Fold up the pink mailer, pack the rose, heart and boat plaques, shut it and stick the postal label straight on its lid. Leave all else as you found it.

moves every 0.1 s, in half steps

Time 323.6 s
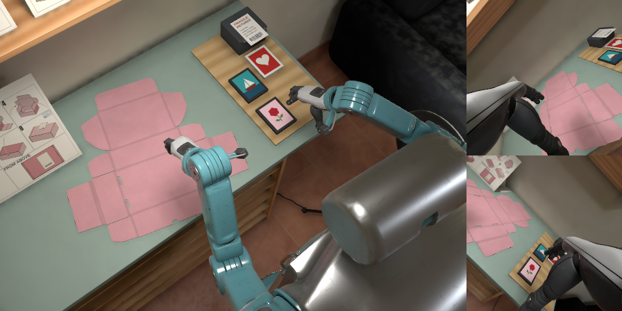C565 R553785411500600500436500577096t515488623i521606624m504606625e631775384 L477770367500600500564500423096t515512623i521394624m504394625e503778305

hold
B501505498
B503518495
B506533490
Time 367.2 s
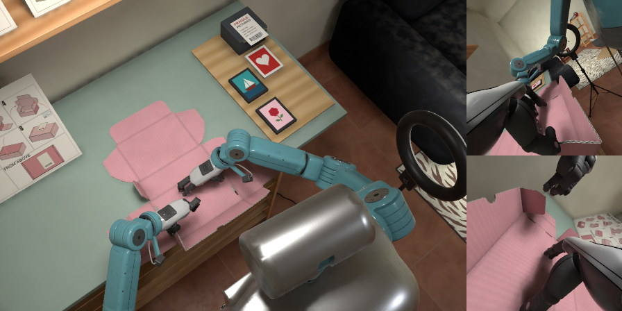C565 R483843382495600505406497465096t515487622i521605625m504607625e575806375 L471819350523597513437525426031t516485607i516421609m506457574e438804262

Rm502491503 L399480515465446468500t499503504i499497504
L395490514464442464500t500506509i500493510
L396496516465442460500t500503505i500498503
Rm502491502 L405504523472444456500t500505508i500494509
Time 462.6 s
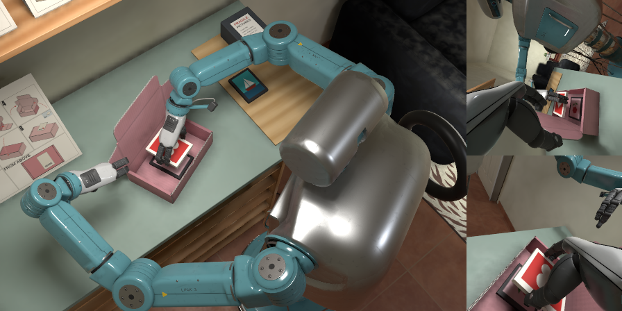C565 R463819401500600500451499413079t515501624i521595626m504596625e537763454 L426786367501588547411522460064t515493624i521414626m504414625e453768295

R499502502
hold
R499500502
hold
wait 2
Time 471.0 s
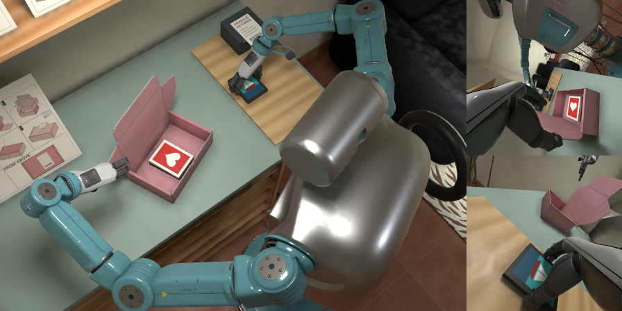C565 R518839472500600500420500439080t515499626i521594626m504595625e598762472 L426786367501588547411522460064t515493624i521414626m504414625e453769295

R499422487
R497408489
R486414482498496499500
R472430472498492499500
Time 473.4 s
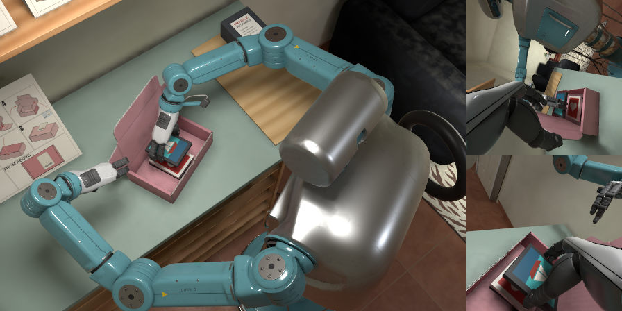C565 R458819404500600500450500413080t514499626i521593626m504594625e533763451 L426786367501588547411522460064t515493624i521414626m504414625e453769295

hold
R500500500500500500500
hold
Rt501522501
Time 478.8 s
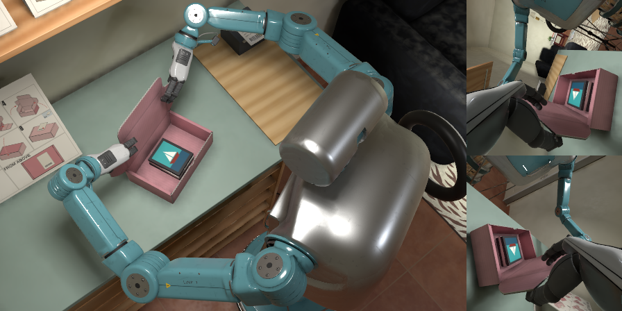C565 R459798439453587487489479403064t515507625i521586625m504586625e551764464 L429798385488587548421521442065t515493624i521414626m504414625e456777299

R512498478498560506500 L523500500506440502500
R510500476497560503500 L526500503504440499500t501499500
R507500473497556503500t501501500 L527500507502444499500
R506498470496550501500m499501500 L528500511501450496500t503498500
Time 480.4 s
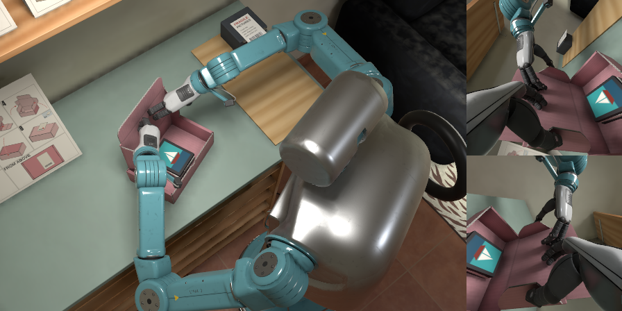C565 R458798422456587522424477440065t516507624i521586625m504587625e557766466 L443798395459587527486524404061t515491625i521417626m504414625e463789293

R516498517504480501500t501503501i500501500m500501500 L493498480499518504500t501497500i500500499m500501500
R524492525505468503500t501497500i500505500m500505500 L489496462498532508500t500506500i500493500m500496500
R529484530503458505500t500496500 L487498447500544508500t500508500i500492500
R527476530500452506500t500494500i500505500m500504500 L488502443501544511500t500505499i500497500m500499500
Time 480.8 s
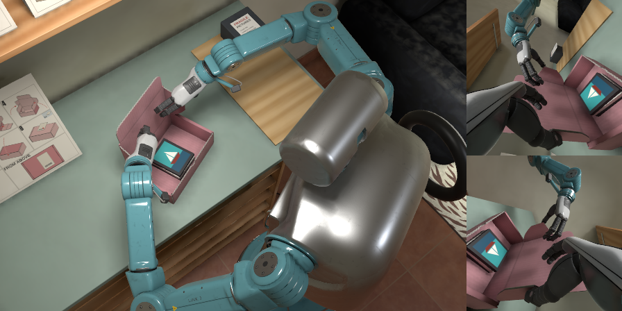C565 R463796426450585514440477423071t516505625i521591626m504591625e565761470 L441798387462585535465522409066t515493625i521412626m504412625e461785283

R522468526496452507500t500492500i500505500m500504500e522508504 L495508449500532515500t500501499
R517464523490452506500t499496500i500502500m500502500e503528495 L500512461501518519500t500499500
R513462520484452500500t499495500i500505500m500505500 L506514477503500530500
R508458519475456493500t499498500i500503500m500503500 L511516488503484542500t500499500
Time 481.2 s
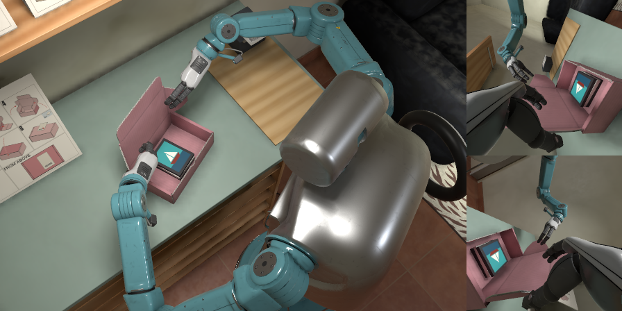C565 R467789431446584489471470409083t516498625i521596626m504595625e566763470 L441799379454578542449516415066t515494624i521413625m504413625e463783273

R497456520467466485500 L516516500504474549500e531546494
R489458520460476477500t500501500i500499500 L518516509506468549500i500501500e543570516
R480462520456486472500t500503500i500498500m500498500 L517516513508466550500t500499500m500501500e556584531
R473466518453496467500t500500499i500499500m500499500 L517514515509466552500
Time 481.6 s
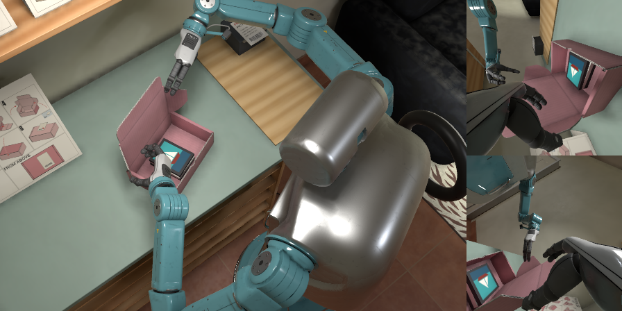C565 R465779434463582456482447417084t515497625i521597626m504597625e552763465 L443802380422554531465503406065t515493624i521413625m504413625e472796275

R465468514458506470500t500501500i500499500m500499500 L516518517509464552500
R459466508464516480500t500499500 L515520521508464550500t500499500i500501500
R449466497475530493500 L516522525506466547500m500501500
R440466484487540503500t500502500i500499500m500498500 L516522535505470543500
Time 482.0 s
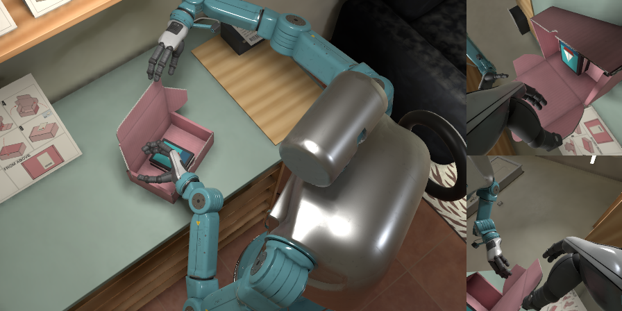C565 R456771435468572439465431437083t515497625i521596626m504596625e543762460 L445805383402520510490500401063t515492624i521414625m504414625e490813286

R441476458494530507500t500504500i500498500 L518520556502480532500
R444488431t500501500i500499500m500498500 L516518574501488521500
R444498413t500502500i500499500 L507510574e513500578
R447500410499496502500t500508501i500494501m500496500 L500504564
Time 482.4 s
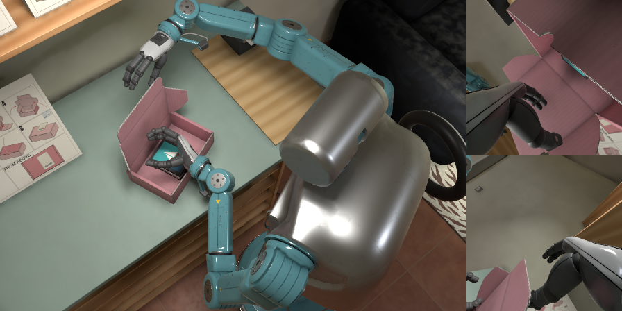C565 R443768422458570442459428444079t515500625i521594626m504594625e540764456 L448807397400503499501501400063t515492624i521414625m504414625e499817303

R458500423t499500500i500501500m500499500 L497500536
R467500444500496500500t500506500i500496500m500497500
R483500469t500512500i500492500m500495500
Rt500497499i500502499m500499500 L500500500
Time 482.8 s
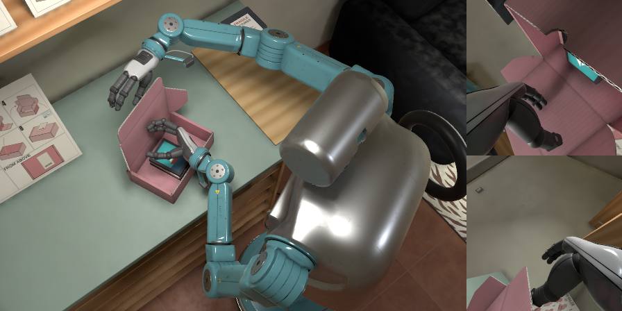C565 R436768409460569440461428443066t515508625i521588626m504590625e532764449 L447807401400503500500501400063t515492624i521414625m504414625e498816307

Rt500494499i500503499m500502500
hold
hold
L495500503
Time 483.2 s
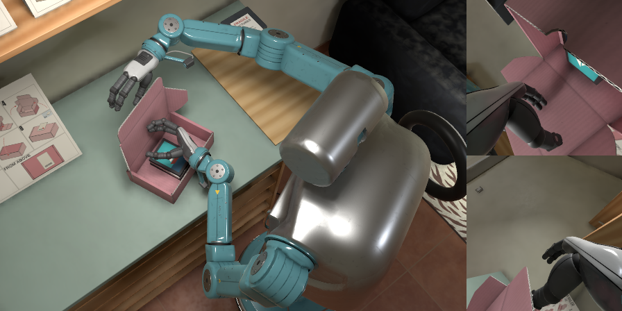C565 R437768409460569440461428443074t515502624i521591625m504592625e532764449 L447807401400503500500501400063t515492624i521414625m504414625e498816307

R502500499 L493498504500498500500
R510500494 L498498501
R520500489e520504520 L505502495
R534502482e532508529 L512504493
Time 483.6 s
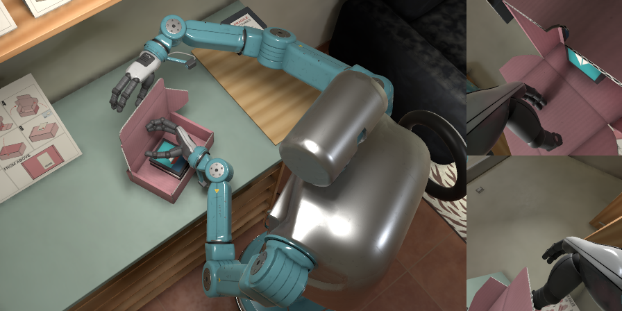C565 R439768408460569440461428443074t515502624i521591625m504592625e534765451 L447807402400503499501501400063t515492624i521414625m504414625e498816308

R543504476 L517504492
R549506471 L519506491
R549508471500498500500 L517508490
R549514471 L515508491m500499500
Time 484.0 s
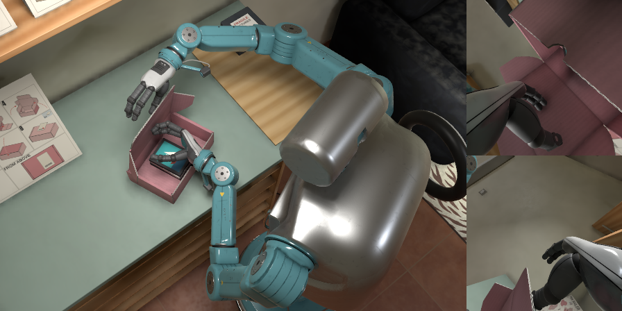C565 R447769403460569440461428443074t514502624i521591625m504592625e543768457 L451808400400503499501501400062t515492624i521414625m504415625e500817305

R548518473 L512506493
R543522476t503499501e536512520 L508504494m500498501
R537526479t505498501 Lm501497501
R527532482t507497500 L496500499m500496501
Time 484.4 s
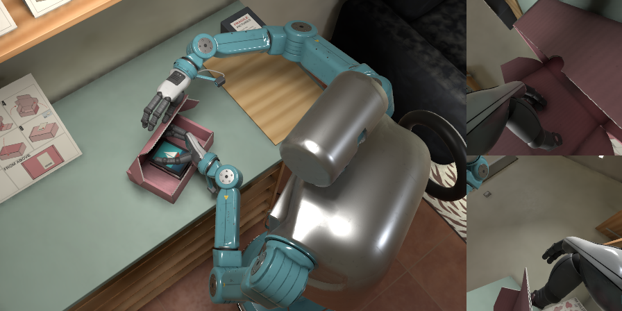C565 R458773397460569440462428442071t510505625i521591625m504592625e550771461 L454810398400503499501501400061t515492624i521414625m504418625e502819304

R522536485t508495500 Lm500494501
R518542488t509494500 Lm499493501
R513544489t510493500 Lm499492501
R506546493t511493500
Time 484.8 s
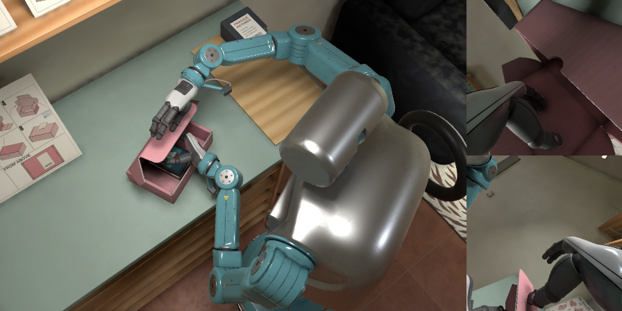C565 R462780395460569440462428442071t513505625i521591625m504592625e554775461 L453810398400503499501501400061t515492624i521414625m505417625e502819304

R501544498t509492499 Lm499492501
R495538503 Lm499494501
R493534504t503492499
R493522502t500493499
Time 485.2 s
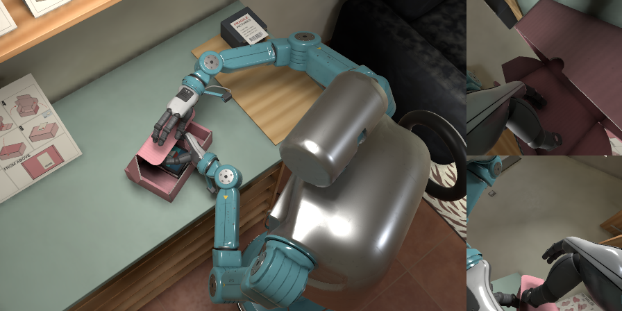C565 R462788395460569440462428442074t522502624i521591625m504592625e555780459 L453810398400503499501501400064t515492624i521414625m504411626e502818304

R495510503t497494499 Lm499498500
Rt496495499 Lm499500500
Rt495495500
Rt495495500 Lm500503500
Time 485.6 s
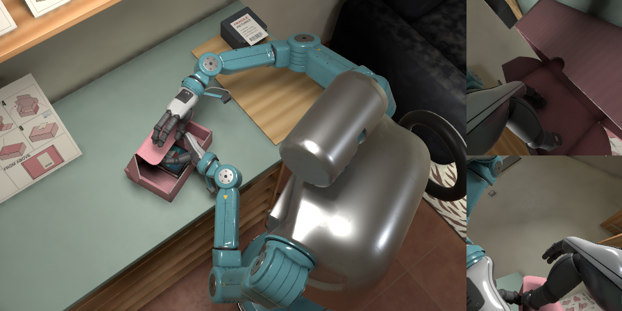C565 R461789395461569440461428442076t520501624i521591625m504592625e555781459 L453809398400503499501501400065t515492624i521414625m503410626e502818304

Rt495496500 Lm501504499
Rt495497499
Rt495497499
Rt496498499
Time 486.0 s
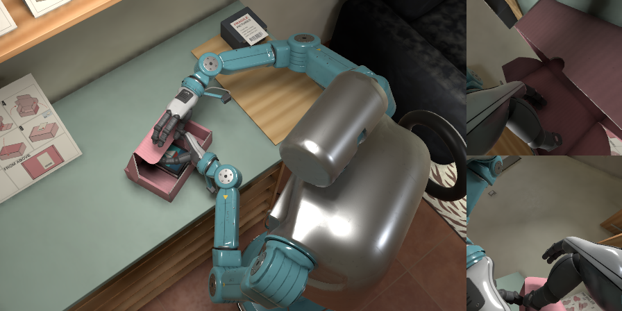C565 R461789395461569440461428442076t515500624i521591625m504592625e555781459 L453809398400503499501501400063t515492624i521414625m504414625e502818304

hold
hold
R496492514t498498500e502488507 L508500479
R498478524 L514498454501502498500i500499500
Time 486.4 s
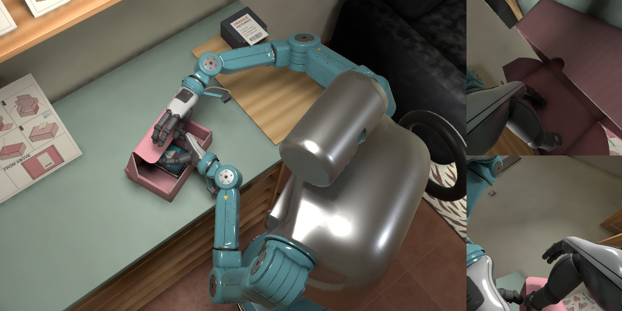C565 R461788396461569440461428442075t514501624i521591625m504592625e555780460 L453809397400503499501501400063t515492624i521414625m504414625e502819303

R499466535t499498500 L510490437504508486500
R500458541500502500500 L500480428507512473500t500502500i500498500m500498500
R500458548502502501500 L483470431510518455500e449474418
R501464550504502499500 L468462440513524441500e416452420
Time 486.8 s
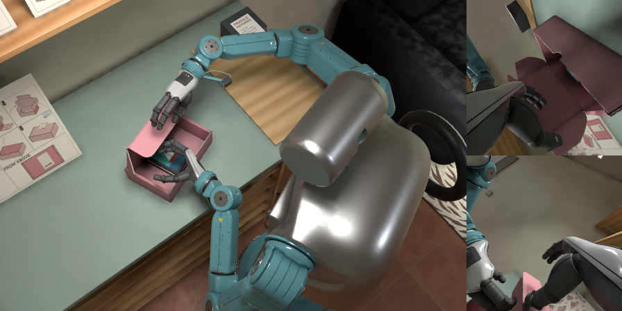C565 R461780404460570441461428442075t514501624i521591625m504592625e556775463 L454806383403523509492506400065t515493624i521413625m504413625e497817286

R500472554505500495500t500498499 L462458449514528438500t500503500i500498500m500498500e400428418
R504482557508500494500 L463462453514528438500e404414415
R504486557510500494500t501498500 L464464457514526440500t500503500i500497500m500497500e415398414
R504488555510500492500t501499500 L463466461511522441500e432392420
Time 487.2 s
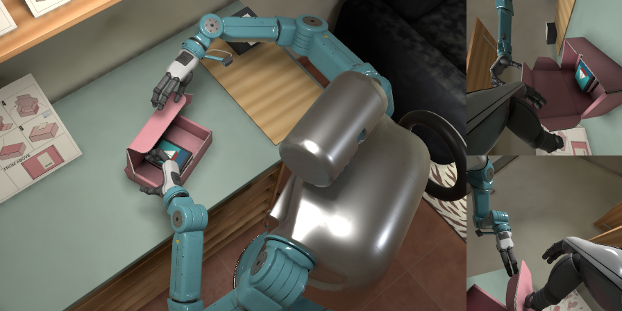C565 R462775416462575445458433438076t514500624i521591625m504592625e557769465 L447800373427560531479523405070t515496624i521411625m504411625e478799268

R503490552510500492500t501500500 L460466465509522442500t500501500i500499500m500499500
R502496548509504490500t501502500 L457462474508522446500t500502500i500499500m500498500
R501500544509508488500 L451456483503520449500i500499500e464434488
R499502543508512486500 L446452494501518451500t500501500e466472528
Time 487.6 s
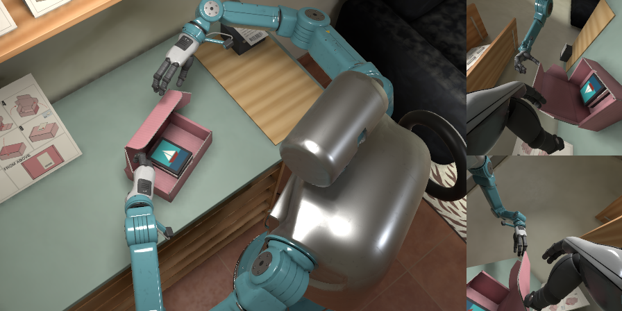C565 R463774427467581452452441435076t515501624i521591625m504592625e557763467 L440793368461581543476537410074t515498624i521409625m504408625e468779258

R498510541509520480500 L441446513495518449500e455486571
R496516540511526474500 L442444532489516446500
R496520540510530471500 L457456553483504446500
R496524540510530471500 L471476563479492453500
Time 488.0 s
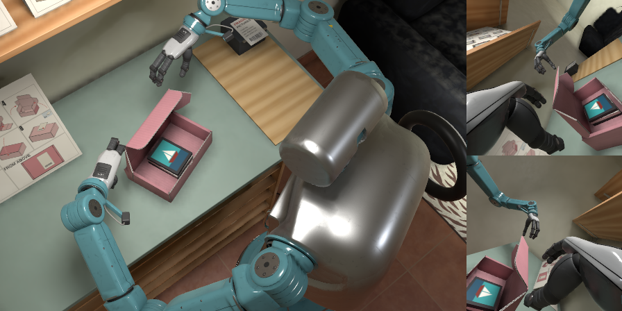C565 R462778436475589463431456442075t515501624i521591625m504592625e559758469 L430782374500592539483539410075t515498624i521409625m504408625e457775278

R498520532508526477500 L481490557481486464500
R498514522507520483500 L487496542486486474500
R499506510e503482503 L494500521493490486500
Re499486502 L498500506
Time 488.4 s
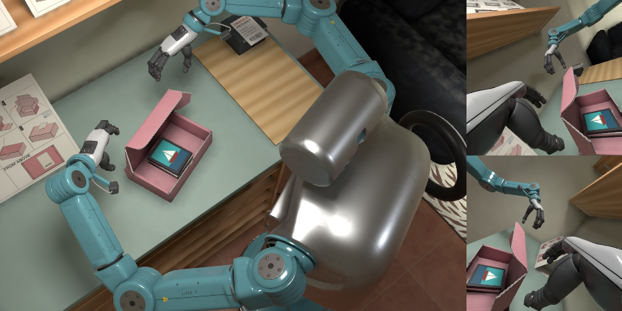C565 R462781442482594470419469451075t515501624i521591625m504592625e559753470 L428781382517594530498531405075t515498624i521409625m504408625e454770291

hold
hold
hold
R500504500 L500504500
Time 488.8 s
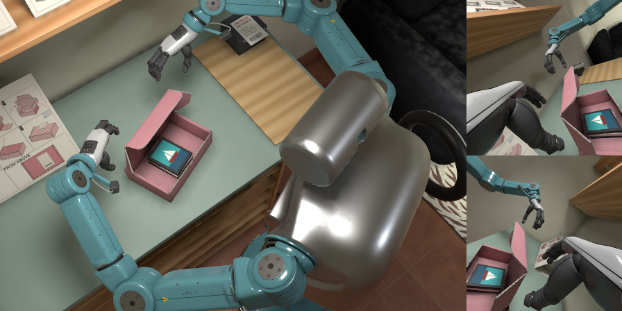C565 R462781442482594470419468451075t515501624i521591625m504592625e559753470 L428781382517594530498531405075t515498624i521409625m504408625e454771291

R497516495501502498500 L501516504
R492532490 L503532511
R488550484 L506550518
R486562482500502500500 L508562523498500499500
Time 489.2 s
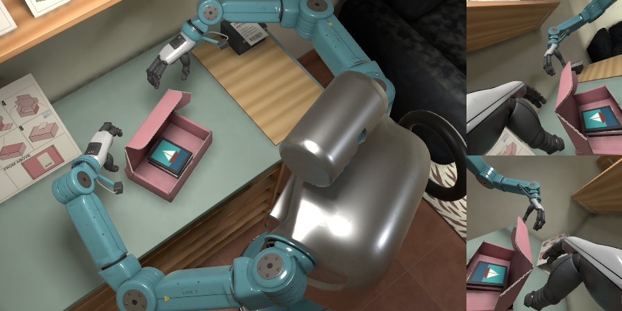C565 R460788440482594471418469452075t515501624i521591625m504592625e558756469 L428787385517594530498531405075t515498624i521409625m504408625e455774292

R487558478500506500500 L512558524498496499500
R490546475498510499500 L517546523501490498500
R495526472494518498500 L522526518503482495500
R498510468494526500500 L527512515504476493500
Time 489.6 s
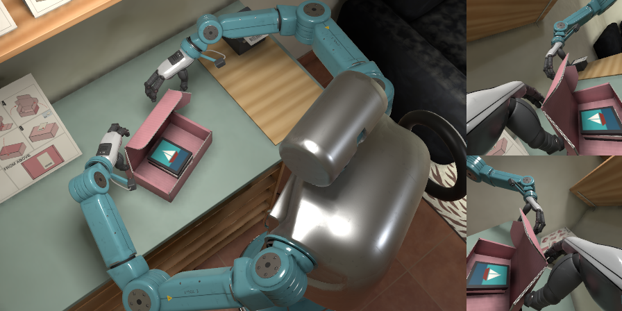C565 R458798434480593470413469462075t515501624i521591625m504592625e558760468 L432798390516593532508531405075t515498624i521409625m504408625e457779292

R501504465493522502500 L531504516503478495500
R502504461493512504500 L535502517507488498500
R509508465496500509500t501502501 L535508509512500501500e511516482
R519514468496488515500t502502501 L536516497518510503500
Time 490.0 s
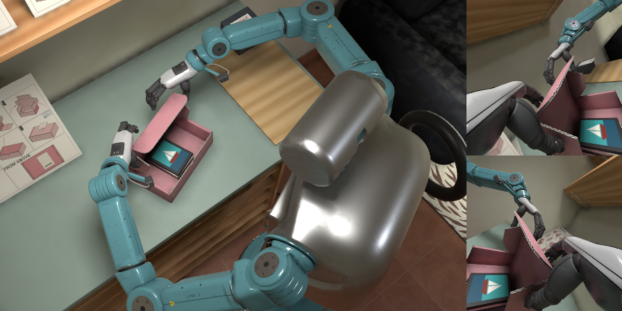C565 R459799426473591468413463468077t513500624i521591625m504592625e561759469 L440799393515591539514537408077t514500624i521409625m504408625e459783288

R530520473494482521500 L537520487519518505500t502498500
R533526476494480523500t503503501 L538524483521522506500t502497501
R534528480497478520500 L534528480519522507500t503497501
R534530480500476516500t503503500 L533530478514524508500
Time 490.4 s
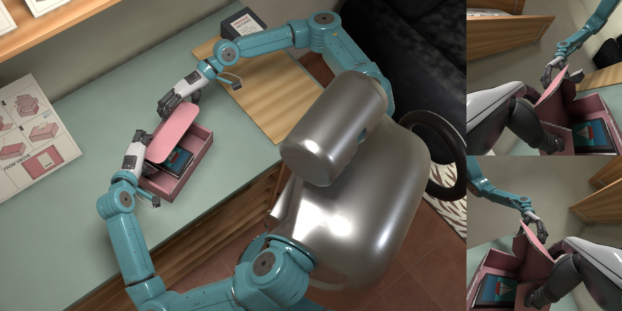C565 R465803422466586461424451458076t515501625i521592625m504592625e568770469 L446803390517586549500549413076t514499624i521408625m504408625e464790282

R532534481503474511500t502503500 L532534480511526507500
R529534485504474507500t500502500i500496501m500499500 L527534484504526507500
R517522490503484505500t499504501i500494501m500498500e502514494 L517522492501516504500
Rt498503501 L507508498t501497500
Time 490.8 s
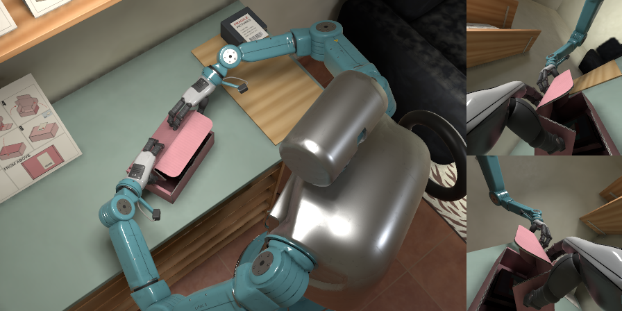C565 R471809418466584458435447445075t516501625i521591625m504590625e571777467 L452809386521584550483553417076t516499625i521407625m504408625e467793281

Rt499503500i501496500
Rt499505500i501495500
Rt499506500m500499500 L499502502500502500500t500500501i501498500m500497500
Rt499506500i500494500m500498500 L497506503502504501500t500502500i501497500m500496500
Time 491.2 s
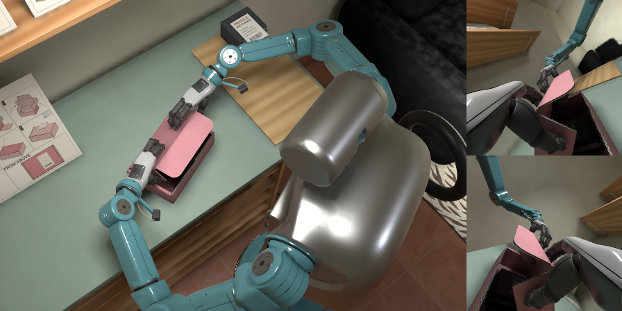C565 R471809418466584458435447446073t515502625i521590625m504589625e571777467 L452809386522584550482553417079t516500625i521406625m504406625e468793281

L497510505506508500500t499501500i501498501m500498500
Rt500503500i500495500 L496512507510510501500t499505500i500494501m500494501
Rt500501500i500497500m500501500 L496512507510510501500t499503500i500496500m500498500
L497512505508510500500t499507499i500493498m500493500
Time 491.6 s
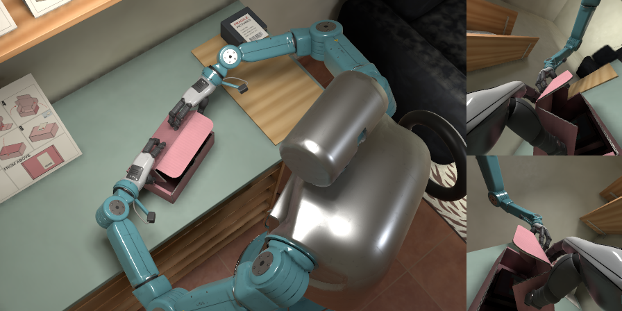C565 R471809418466584458435447446071t515503624i521589625m504588625e571777467 L451811387525581553477558422090t515506624i522400626m504402626e469796285

Rt500500501i500498500 L497512505511508499500i500497499m500496500
L495514505513504497500t500508498i500495499m500493500
R501500502t500501500i500499501 L494518500511500497500
R505490512t500501500 L494522498507496496500
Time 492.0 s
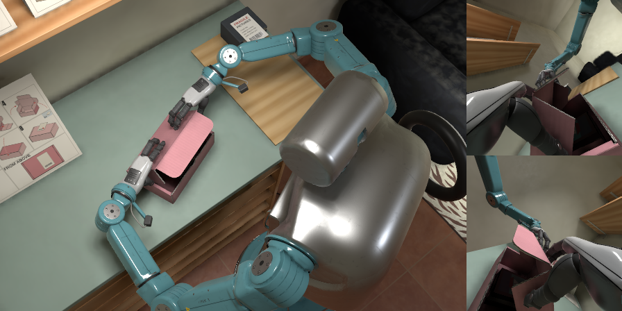C565 R471809419467584458435447445074t515501625i521590625m504589625e571776467 L450815388528575559476565428096t515515622i522394624m504395625e471798288

R511476521499498502500t500504500i500497500 L493526496503492497500t501500499
R521450522499494512500t500508500i501494500m500498500 L496524499501494498500
R531430516499492529500t501507500i500495500 Lt499501499
R540416504497488543500t501507500i500495500m500497500 L503518503501498498500i500502501
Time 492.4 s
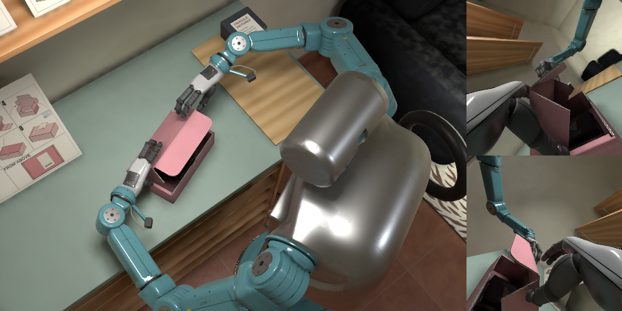C565 R477797423457578456446438443064t515508625i521585625m504588625e577775469 L449816387527575560479566427096t517512622i521393624m504394625e472799287

R544414489496484553500t500499500i500501500e552516499 Lt498498501i500505502m500502500
R527432468498486547500t500500499i500501500 L503518503500500500500t499496501i500506502
R506456446498490532500t500499500i500502500m500499500 L503518505500500500500
R485484422498494516500
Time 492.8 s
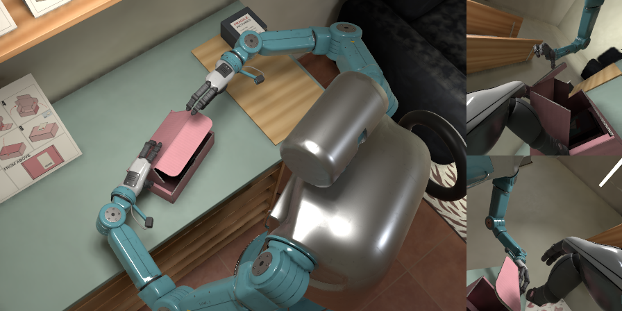C565 R481783413440563450472425440062t515508624i521585625m504586625e584779468 L449816387526576559480564426096t517510623i521394624m504396625e471799286

R471504406 L505516505501498498500
R465512398499498502500e441508489
R465514398 L505516505t499499500i500503501
R466516402 L505516505501500498500t499501500m500499500
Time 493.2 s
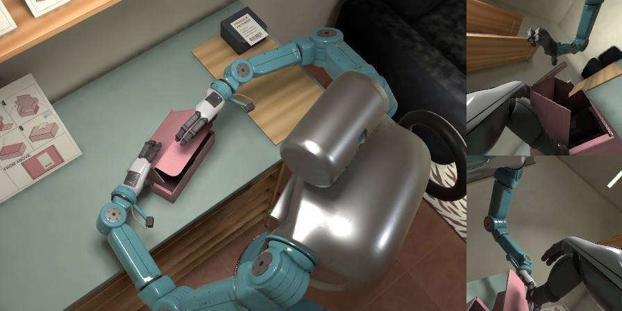C565 R474786391440562449474425440062t515508625i521585625m504586625e572782465 L449816387525577559481564425096t516510623i521394624m504396625e471799286

R464518410 Lt499502500i500502501
R466520433
R474522456 L505516505502500501500t499502499i500501500
R485530479 Lt499503499m500499500
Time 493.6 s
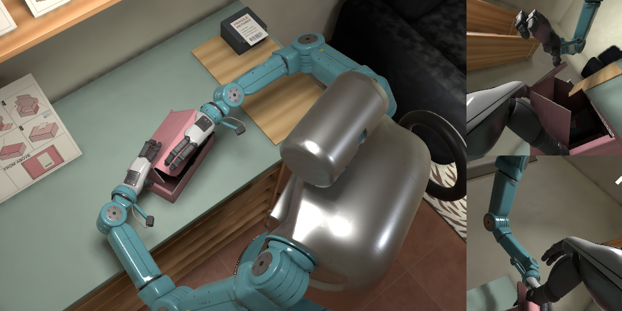C565 R468790378440561449474425440062t515508625i521585625m504586625e559782460 L449816388525577558481563425096t516511623i520395624m504395625e471799286

R493536496e500524485
R495536503 Lt499501500i501500500
R492532506t500499499 Lt499499500i501500500m500501500
R488530507
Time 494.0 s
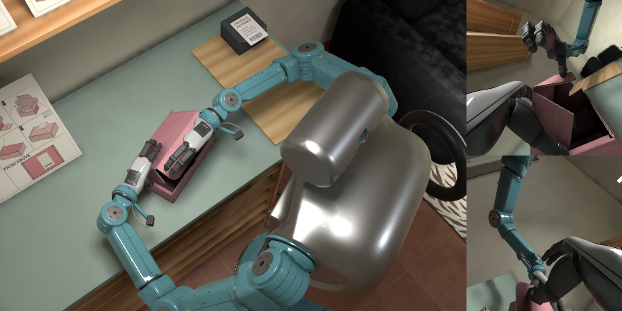C565 R467796378440562449473425440061t516510625i521585625m504586625e560788457 L449816388525578558481562424096t516511623i521398625m504395625e471799286

R485530509 Lt499501500i500498500
R483528510t499497500 L503516505502502499500
R483526510t499496500 L505516505500504500500t499502499i500498499m500499500
R485522509t498495500 L505518505500504500500t499500500i500499500m500501500
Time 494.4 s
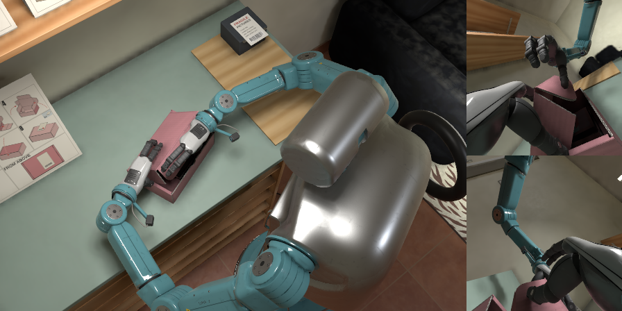C565 R464802380440562449473425440059t517511624i521585625m504586625e560793453 L449816388525579556479561424096t516511623i521396625m504395625e470798287

R487518509t498494500 Lt499502500i500498500m500498500
R490512506t497494500 L503516503502502499500
Rt497493500 Lt499503499
hold
